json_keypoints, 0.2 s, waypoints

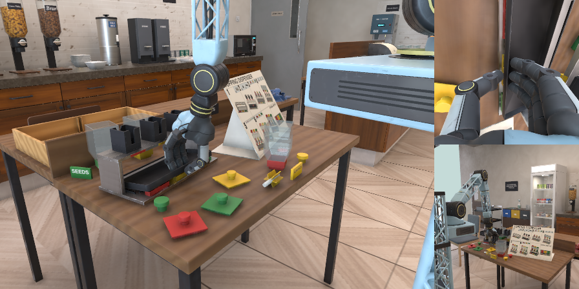R 569 257 49, 32 13 -94, 87 35 34, 11, tips 0 -19 175, 30 16 178, 0 16 178, -30 16 178. Base. Camera -181 686 409, 76 -56 -33, -59 -81 -1
{"arm": {"points": [531.0, 241.5, 162.0, 555.7, 251.9, 44.0, 582.7, 262.8, 54.7], "thumb": [0.0, -18.7, 175.3], "index": [30.3, 15.9, 177.9], "middle": [0.0, 15.7, 177.8], "ring": [-30.3, 15.7, 177.8]}, "base": [0.0, 0.0, 0.000]}

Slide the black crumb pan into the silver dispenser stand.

{"arm": {"points": [525.5, 239.5, 163.4, 556.4, 252.4, 47.0, 583.2, 263.1, 59.6], "thumb": [0.0, -18.8, 175.3], "index": [30.3, 15.2, 177.5], "middle": [0.0, 16.1, 178.0], "ring": [-30.3, 15.9, 178.0]}}
